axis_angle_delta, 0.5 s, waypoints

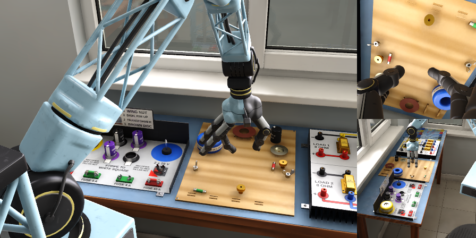R 707 -134 92, 3 -8 -100, -48 87 -9, 49, tips 0 -37 176, 30 125 157, 0 35 178, -30 124 157. Base. Camera -294 -512 841, 73 44 -52, 49 -87 -4

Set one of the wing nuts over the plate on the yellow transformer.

position: 2.6 -13.2 -0.8; rotation: -0.40 -0.30 0.86 3.5; thumb: 0.0 0.0 0.0; index: 0.0 -0.1 0.0; middle: 0.0 0.0 0.0; ring: 0.0 0.0 0.0
base: 0.0 0.0 0.0
